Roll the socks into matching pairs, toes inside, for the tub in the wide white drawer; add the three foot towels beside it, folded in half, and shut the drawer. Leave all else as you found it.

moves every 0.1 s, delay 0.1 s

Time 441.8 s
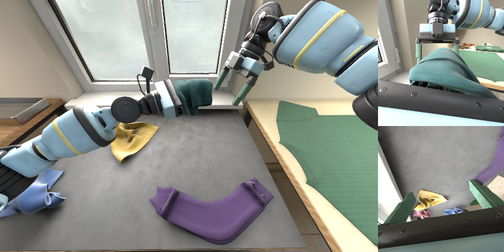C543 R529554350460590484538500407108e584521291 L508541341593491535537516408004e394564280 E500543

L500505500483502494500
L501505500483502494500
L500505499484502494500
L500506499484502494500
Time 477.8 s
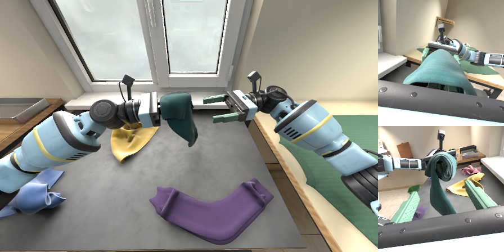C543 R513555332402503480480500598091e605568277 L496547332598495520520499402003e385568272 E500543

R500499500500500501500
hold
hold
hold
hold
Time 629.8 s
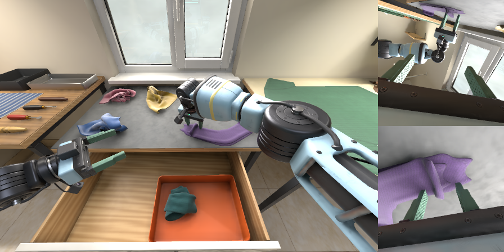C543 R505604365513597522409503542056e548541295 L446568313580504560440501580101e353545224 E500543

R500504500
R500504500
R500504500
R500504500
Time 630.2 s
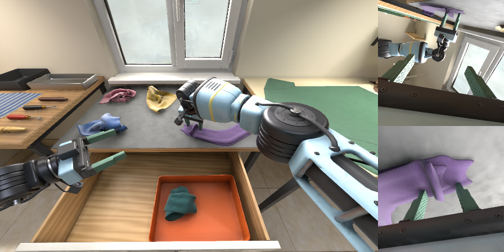C543 R505606366513597522409503542056e547542295 L446568313580504560440501580101e353545224 E500543

R500505500
hold
hold
R501504499500500500494
R503504499
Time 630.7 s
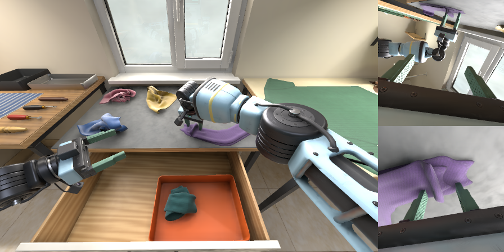C543 R505606366513597522409503542056e548543295 L446568313580504560440501580101e353545224 E500543

R504504499499500499490
R504504499
R503504498500500500495
R504504498
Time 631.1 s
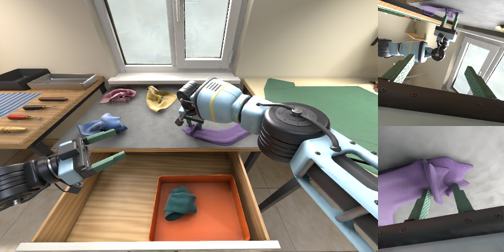C543 R506606365514597522409503541044e548542295 L446568313580504560440501580101e353546224 E500543

R504505498499500499495
R504504498
R504504499499501499494
R505504499
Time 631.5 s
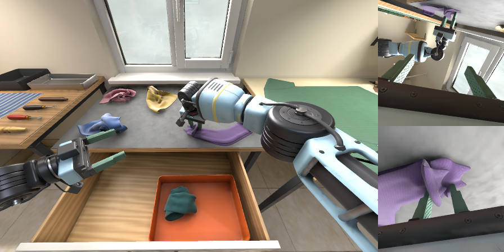C543 R507606365514597522409504541034e550542295 L446568313580504560440501580101e353545224 E500543

R504504498499500499495
R505504498
R504504498500500499494
R504504498
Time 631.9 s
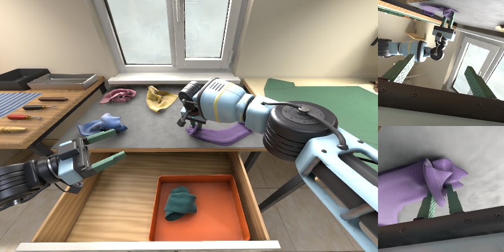C543 R509606364515597521409505542023e552542296 L446568313580504560440501580101e353545224 E500543

R504504499499500499491
R505504499499500499492
R503504499500500500495
R502504499500501500495
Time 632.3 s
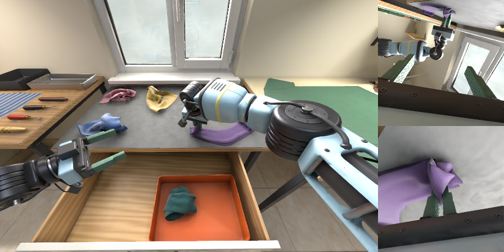C543 R510606363516596521409506542009e553542296 L446568313580504560440501580101e353545224 E500543

hold
hold
hold
hold
R501498500
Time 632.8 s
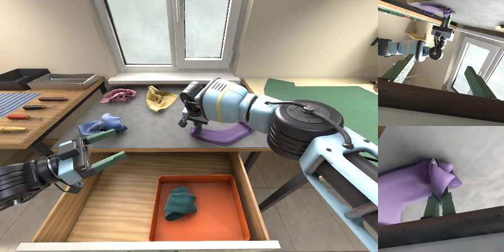C543 R510606363517596521410506543006e554541296 L446568313580504560440501580101e353545224 E500543

R502495499
R503489499
R503483498
R504479498
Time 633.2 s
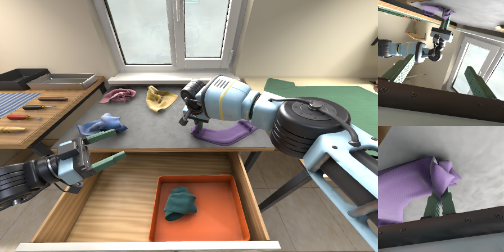C543 R511602363517596521410506543006e555540296 L446568313580504560440501580101e353545224 E500543

R505478497499501500500
R507477496498503501500
R507477496498504502500
R508477495498505502500
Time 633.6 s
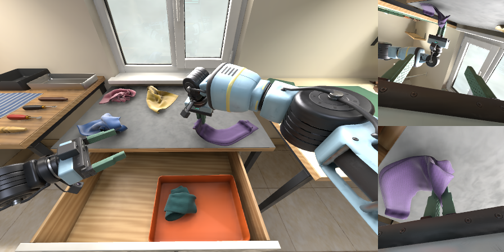C543 R514592361516597519411506545006e559534296 L446568313580504560440501580101e353545224 E500543

R508478493498505503500
R509478493499505503500
R509479493498505502500
R509479492498505502500
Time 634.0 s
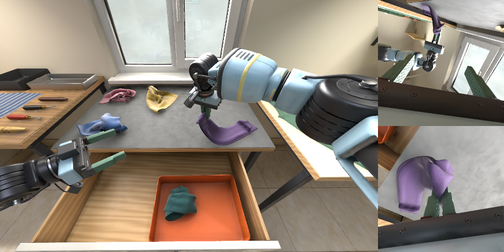C543 R518581358514598515415504553006e565528295 L445568313580504560440501580101e353545224 E500543

R509479491498505502500
R508478491498505502500
R507479491498505502500
R506479491498505502500
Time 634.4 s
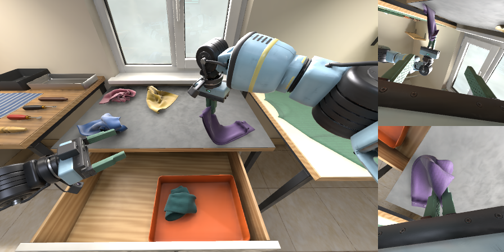C543 R521573355512599512419503558006e570524294 L446568313580504560440501580101e353545224 E500543

R505480491498505502500
R503479490498505503500
R501478490498506503500
R501477489497507503500
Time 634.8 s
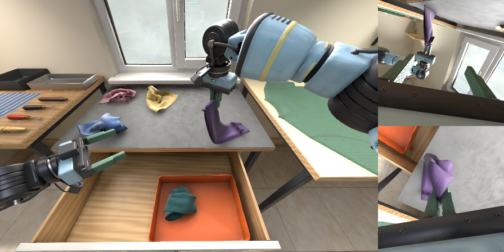C543 R523564350509599508423502564006e574520293 L446568313580504560440501580101e353545224 E500543

R500476487497508503500
R500476486497508503500
R500477485497507503500
R499480484498507503500
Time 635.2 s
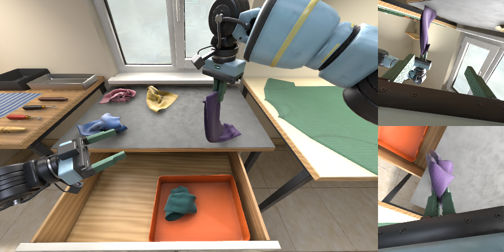C543 R523553345505600503431501572006e576516292 L446568313580504560440501580101e353545224 E500543

R498484483498508503500
R497488483498507503500
R497493482498505502500
R496497481498503501500
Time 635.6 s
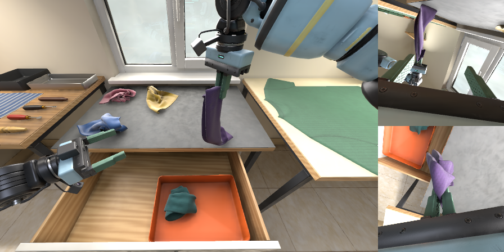C543 R522547337501600500438500579006e579513290 L446568313580504560440501580101e353545224 E500543

R493497480
R491498479e504494497
R491498478
R490498479
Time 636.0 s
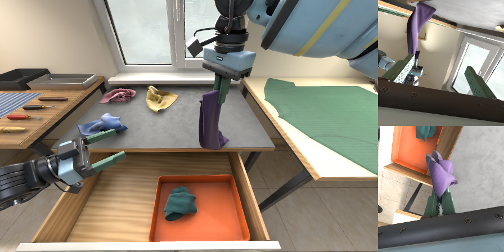C543 R519546327501600499440501580006e583511288 L446568313580504560440501580101e353545224 E500543

R490499481
R492500484
R494500489
R497500495
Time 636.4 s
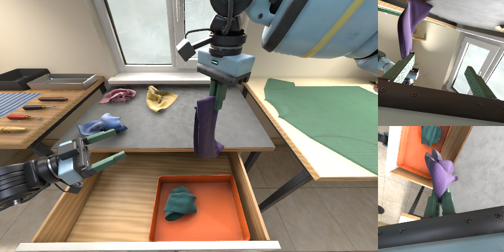C543 R516545320501600499440501580006e583510288 L446568313580504560440501580101e353545224 E500543

R499500498
hold
hold
hold
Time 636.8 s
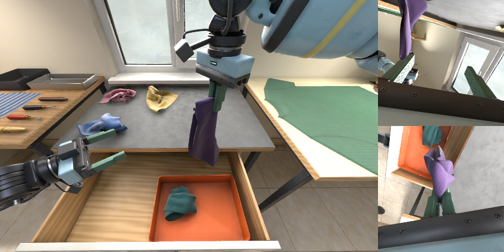C543 R515545319501600499440501580006e583510288 L446568313580504560440501580101e353545224 E500543

hold
hold
hold
hold
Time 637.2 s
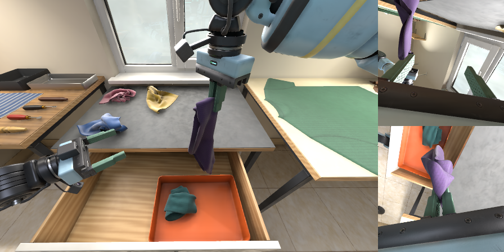C543 R515545319501600499440501580006e583510288 L446568313580504560440501580101e353545224 E500543

hold
hold
hold
hold
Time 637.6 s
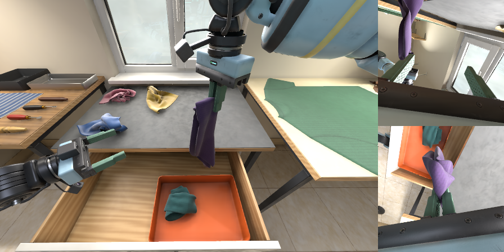C543 R515545319501600499440501580006e583510288 L446568313580504560440501580101e353545224 E500543

hold
hold
hold
hold
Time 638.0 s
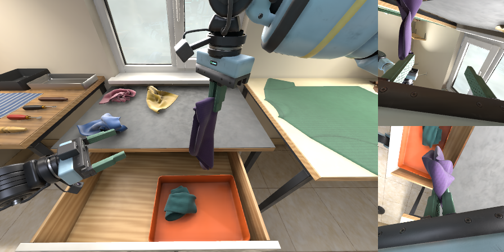C543 R515545319501600499440501580006e583510288 L446568313580504560440501580101e353545224 E500543

hold
hold
hold
hold
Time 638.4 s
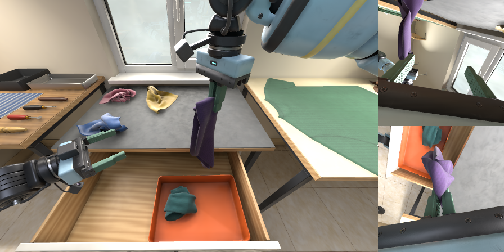C543 R515545319501600499440501580006e583510288 L446568313580504560440501580101e353545224 E500543

hold
hold
hold
hold
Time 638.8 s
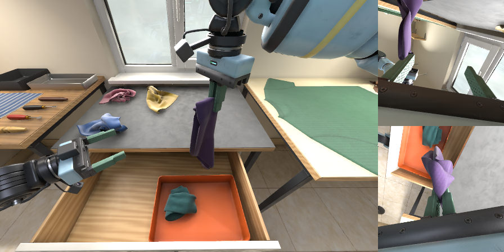C543 R515545319501600499440501580006e583510288 L446568313580504560440501580101e353545224 E500543

hold
hold
hold
hold
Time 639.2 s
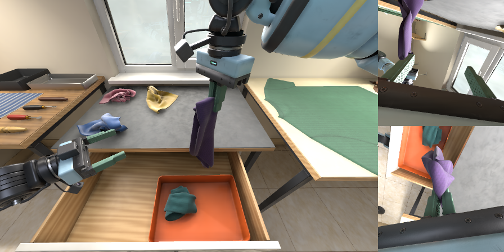C543 R515545319501600499440501580006e583510288 L446568313580504560440501580101e353545224 E500543

hold
hold
L501500500
R500500500500501500500 L505497500500501500500
R500500500500503500500 L510494500500502500497
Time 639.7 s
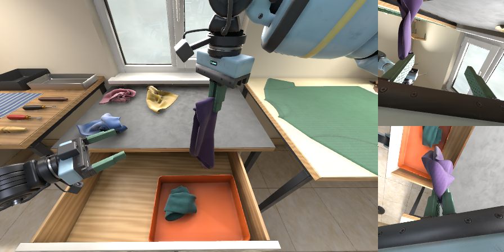C543 R515545319501600499440501580006e583510288 L446568313580504560440501580101e353546224 E500543

R500500500500504500500 L516492500500503500500
R499500500500505500500 L522489500501505499500
R499500500500506500500 L526487500501506499500
R500500500500506500500 L528486500500506499496
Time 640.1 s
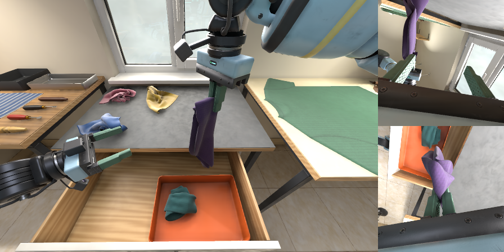C543 R515545319501600499444501583006e583510288 L452565313583504556444501583098e354548228 E500543

R500500500500506501500 L529485500500506500500
R500500500500507501500 L529485500501506500500
R500500500500507500500 L528485499501506499500
R500499500500506500500 L528486499500506499496e510493527
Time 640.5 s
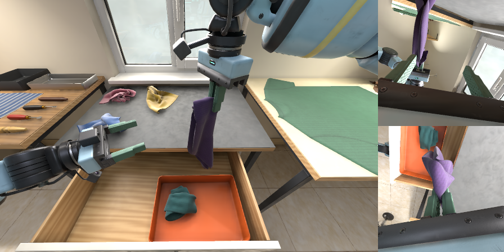C543 R515545319500600499452500588006e583510288 L465558313588503548452501588094e357549239 E500543

R500499499500506500500 L528485500500506500500
R500500499500507500500 L529485500501506500500
R500500500500507500500 L529486499501506499500
R500500500500506500500 L527486500500506499496
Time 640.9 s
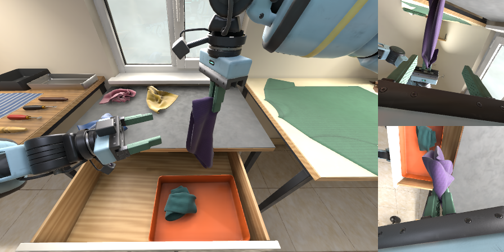C543 R515545319500600499461500592006e583509288 L478552313592502540460501592090e362546251 E500543

R500500500500506500500 L525486500500506499500
R500500500501505500500 L523488499501505500500
R500500500501504500500 L518491499501504500500
R500500500500503500500 L512494500
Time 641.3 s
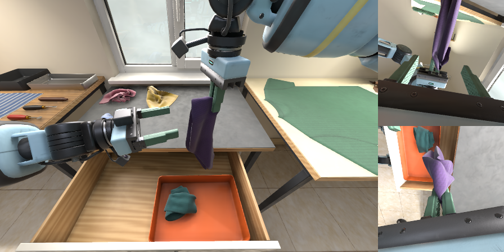C543 R515545319500600500469500595006e583509287 L489546312595500531469500595086e368542262 E500543

L506497500500501500500
L502499500
hold
hold
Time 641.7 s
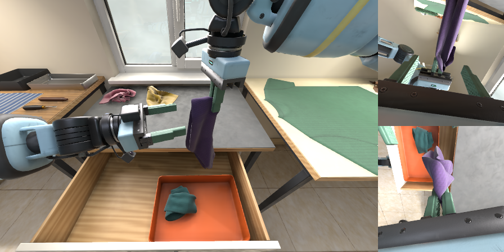C543 R515545319500600500471500596006e583509287 L493544312596500529471500596086e370541265 E500543

L503499502
L507497504
L513495506
L517494508
L520495508500501499500
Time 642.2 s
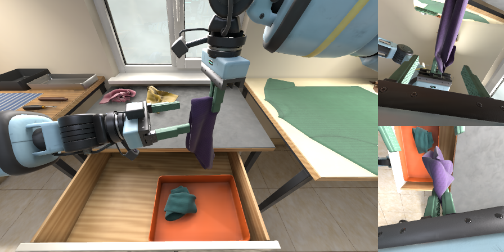C543 R515545319500600500471500596006e583509288 L497542314596500529471500596086e374542269 E500543

L520497508
L521499507
L520500506
L516500505
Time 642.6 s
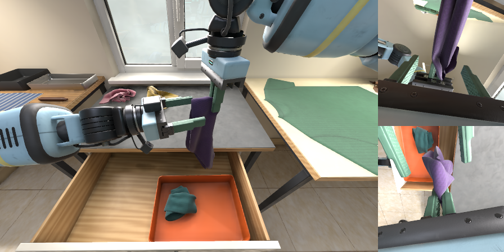C543 R515545319500600500471500596006e583509287 L505541317596499528472500596086e380544275 E500543

L510500503
L504500501
hold
hold
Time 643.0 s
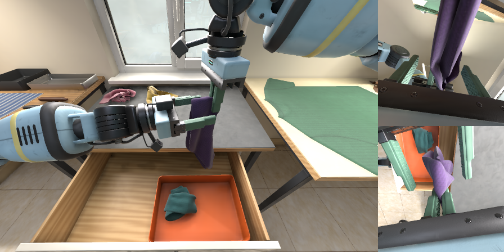C543 R515545319500600500471500596006e583509287 L510541319596500528472500596086e384546278 E500543

L500500500500500500484
hold
hold
hold
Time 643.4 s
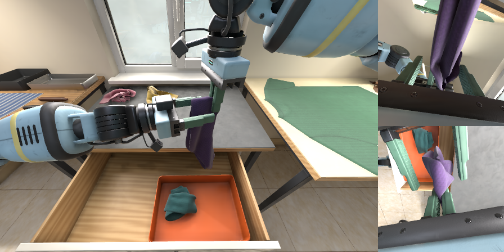C543 R515545319500600500471500596006e583509287 L510541319596500528472500596070e385546278 E500543

L500500499500500500485
hold
hold
L501500500
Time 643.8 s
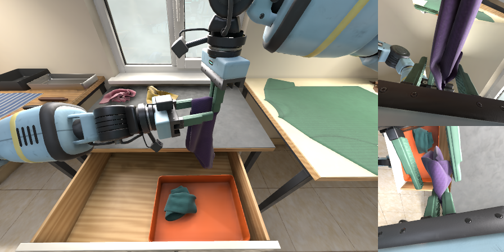C543 R515545319500600500471500596006e583509287 L510541319596500528472500596055e384546278 E500543

L501500500500500500485
L500500499
hold
hold
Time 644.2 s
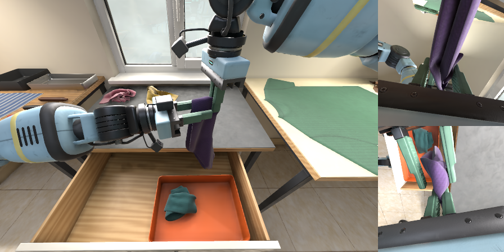C543 R515545319500600500471500596006e583509287 L510541318596500528472500596040e385546278 E500543

L500500500500500500488
hold
L501500499
hold
